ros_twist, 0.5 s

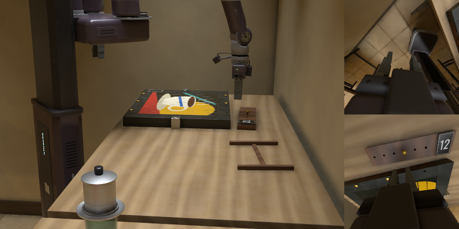R 463 -270 85, 0 1 -100, -70 -71 -1, 22. L 195 381 186, 0 0 -100, 0 -100 0, 50. Base. Camera -650 -1472 456, 54 80 -26, 83 -56 0

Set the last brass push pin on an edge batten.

right_twist: {linear: {x: 0.026, y: -0.070, z: -0.001}, angular: {x: 0.00, y: 0.00, z: 0.00}}
right_gripper: {position: 0.022}
left_twist: {linear: {x: 0.000, y: -0.001, z: 0.000}, angular: {x: 0.00, y: 0.00, z: 0.00}}
left_gripper: {position: 0.050}
cmd_vel: {linear: {x: 0.000, y: 0.000}, angular: {z: 0.000}}
